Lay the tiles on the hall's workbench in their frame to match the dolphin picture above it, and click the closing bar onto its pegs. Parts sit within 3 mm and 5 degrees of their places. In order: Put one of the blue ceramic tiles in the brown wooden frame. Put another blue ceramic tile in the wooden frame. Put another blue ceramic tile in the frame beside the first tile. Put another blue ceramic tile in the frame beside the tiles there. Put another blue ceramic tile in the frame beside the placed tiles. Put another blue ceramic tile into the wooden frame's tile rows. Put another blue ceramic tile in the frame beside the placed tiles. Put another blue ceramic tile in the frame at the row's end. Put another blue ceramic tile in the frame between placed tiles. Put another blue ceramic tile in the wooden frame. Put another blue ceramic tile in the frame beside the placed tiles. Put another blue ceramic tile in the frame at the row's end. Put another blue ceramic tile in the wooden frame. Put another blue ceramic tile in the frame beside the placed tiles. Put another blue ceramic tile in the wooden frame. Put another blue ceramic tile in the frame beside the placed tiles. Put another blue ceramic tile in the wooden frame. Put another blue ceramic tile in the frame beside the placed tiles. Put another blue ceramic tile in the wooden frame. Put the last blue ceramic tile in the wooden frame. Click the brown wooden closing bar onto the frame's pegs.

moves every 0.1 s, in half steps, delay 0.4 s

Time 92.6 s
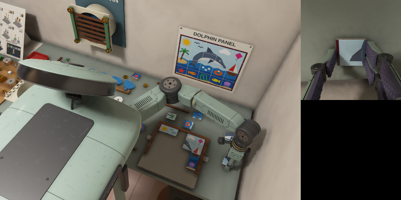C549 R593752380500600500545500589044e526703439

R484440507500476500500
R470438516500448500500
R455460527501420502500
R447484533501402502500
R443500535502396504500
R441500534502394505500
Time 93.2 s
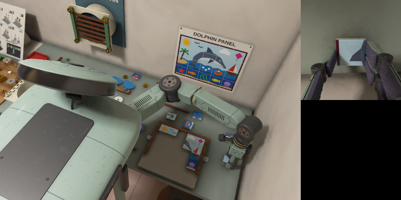C549 R592745380500600500539500592044e525699439

R439500534505392506500
R439500534507392506500
R441500535507392506500
R441500535508394503500
R440500536510392502500e447482528
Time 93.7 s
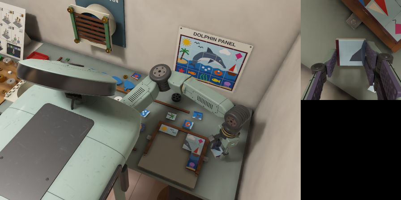C549 R579740388498600501459499591044e514692449

R441498534511394504500e450484525
R441500534511392504500e454498525
R441498534512392503500e449490523
R439500534513392501500e450502525
R441500535515394500500e444490521
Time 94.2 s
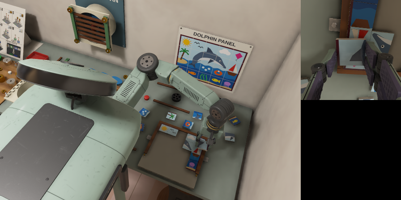C549 R563740397494600504402493519044e500683456

R448504530513408499500e450500520
R456506524510424498500e458508519
R470518516506450499500
R484528509503474501500
R495522502
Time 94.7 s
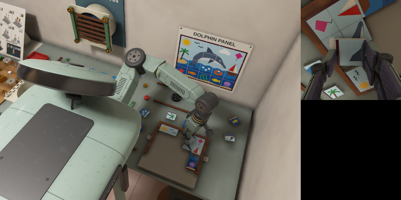C549 R547740406489599505429496430044e487682462

R498508501
hold
hold
R500512500
R500522500
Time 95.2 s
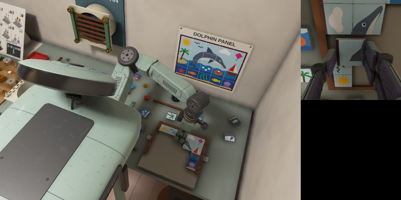C549 R541744410487599505461500408044e480684466

R502522499498500496500
R504512498497500493500
R500508500495500485500
R498506501494500481500
R496506502493500484500
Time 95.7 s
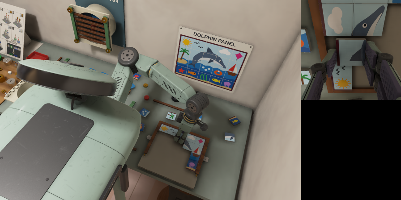C549 R541747410487599505461500408044e480685466

R496504502494500492500
hold
hold
hold
R500500500500500500510
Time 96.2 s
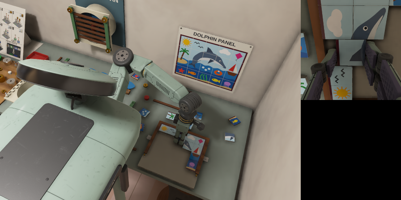C549 R541749410498600502461501408044e473688469

hold
hold
hold
hold
hold
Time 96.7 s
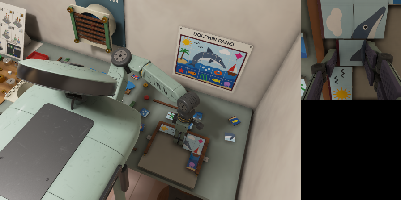C549 R540749410500600500461500408044e472689470

R500498500509500496500
R499492498522500490500e514474487
R500488500525500488500e519482489
R504492509518500492500e516504497
R507498521509500496500e505514502
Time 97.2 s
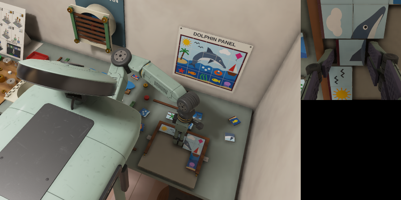C549 R540749410500600500461500408054e472689470

R511500524e499512503
R510500522
R507500515
R502502510
hold
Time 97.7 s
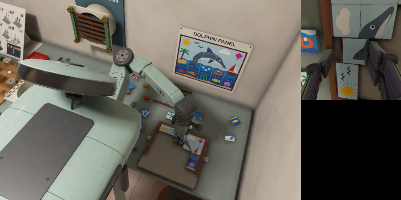C549 R541748412507599515462517409054e475687468

hold
R500480496
R505460491501506502500
R538456492502528505500
R577470496500552509500
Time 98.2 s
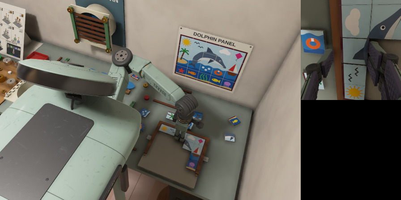C549 R542748415507599515462517409054e474689469

R612486500497570512500
R627496499493582514500
R631500498491586513500
R630502500490586511500
R632502500490586507500
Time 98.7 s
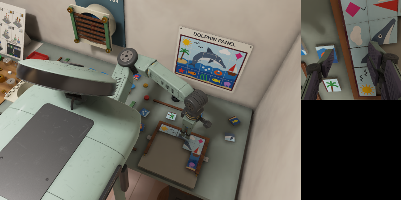C549 R553740414506599513440514421054e480687467

R629504499491586504500
R612514500495576502500
R589526502498558501500
R553534500499534498500
R520534500
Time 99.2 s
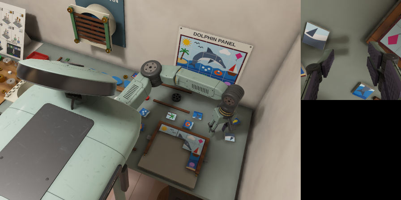C549 R586740414500600502401501484054e506695457

R503524501
hold
R500502500501500497500
hold
hold
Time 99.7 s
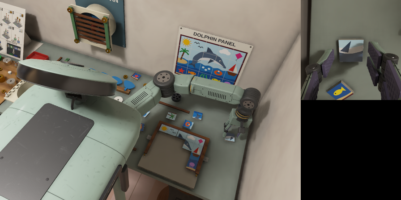C549 R601747414499600499402499519054e519701447

R500514500
R497528499
R498530501
R498520501
R500508500
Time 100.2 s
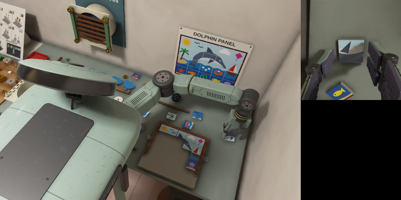C549 R601747414500600500402500519054e519701448

hold
hold
hold
R500500500500500500485
hold
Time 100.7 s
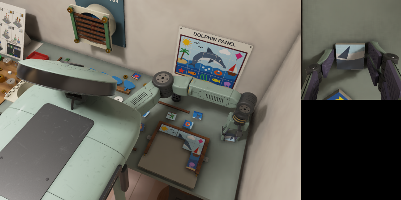C549 R601752414500600500402500519054e518704449

hold
hold
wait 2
R500488500500500500493
R500468500500500500504
R488448497
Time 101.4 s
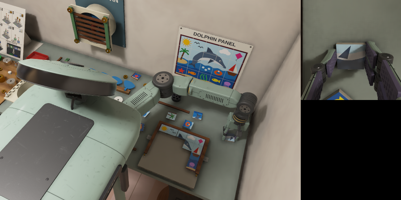C549 R601752414500600500402500519044e518704449

R464436494500504500500
R432446491500506500500e452456530
R402472487500508500500e431462547
R379492485499510503500
R371500482499512503500
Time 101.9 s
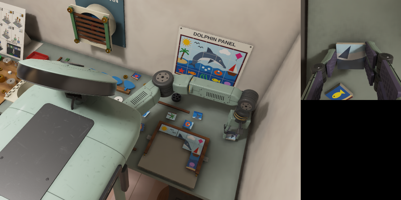C549 R600747414500600500402500519044e518701448

R371500482499512503500
R370502480499512503500
R375500482497510503500
R374502483499510503500
R382504483499510503500
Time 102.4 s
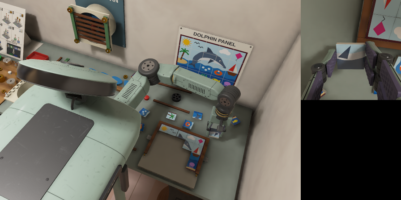C549 R576739410501600501404501527044e501694460

R399508485499510503500
R427518489
R460528494499504503500
R488526497
R500514500
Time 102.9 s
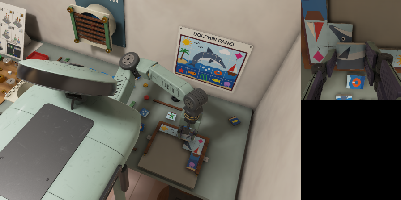C549 R544740406502600500407501536044e480694469

hold
hold
hold
R500512500
R500524500
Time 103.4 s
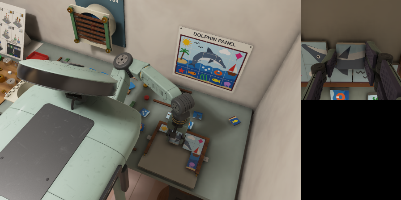C549 R534745404500600500408500539044e475697471

R500522500
R501514502
R502506504
R502504505
hold
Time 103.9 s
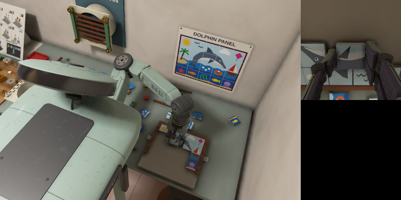C549 R534748404500600500408500539044e475698472

hold
hold
R500500500500500500510
hold
hold
hold
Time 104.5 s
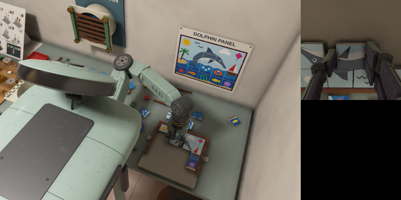C549 R534749405500600500408500539044e474699472

R498496501497500493500
R496490502491500480500
R502490499490500474500
R511494495491500480500
R521498493496500491500
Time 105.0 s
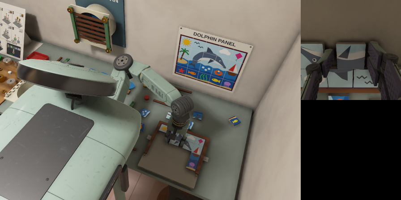C549 R534749405500600500408500539054e474700472

R525500491
R522500490
R515500493
R508500499
hold
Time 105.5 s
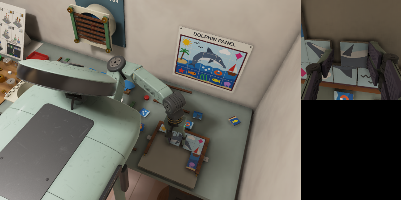C549 R536748404515599493409517538054e467704474

hold
hold
R496478502
R494460511
R511460539502502504500
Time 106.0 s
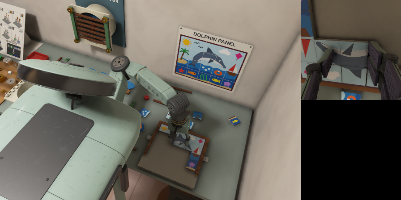C549 R539748403515599494409517538054e471703473

R533472573505502511500
R551486598507502516500
R555498607509504520500e514466492
R548512597507504516500e514470492
R540524578507502510500e513486494
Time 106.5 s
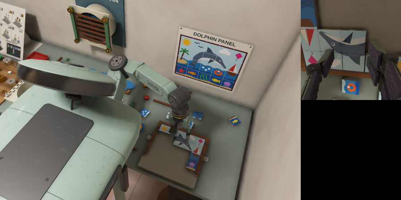C549 R540741408514599494409515539054e469701473

R522536545504500505500
R510536517
R503524501
hold
hold
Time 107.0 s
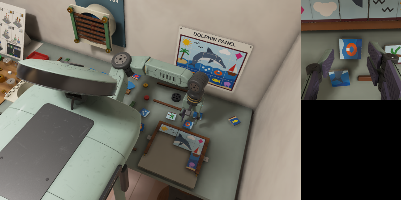C549 R552743432500600499409501541054e472697472

hold
R499516498
R499530498
R500530500
R500518500
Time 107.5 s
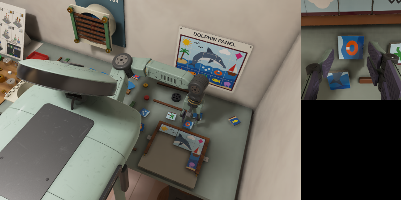C549 R553747432500600500409500541054e473699472

R498508501
hold
R500500500
hold
R500500500500500500485
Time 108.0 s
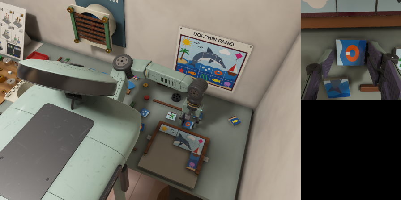C549 R553752432500600500409500541054e472701473

hold
R500500500
hold
hold
hold
R500496500500500500493
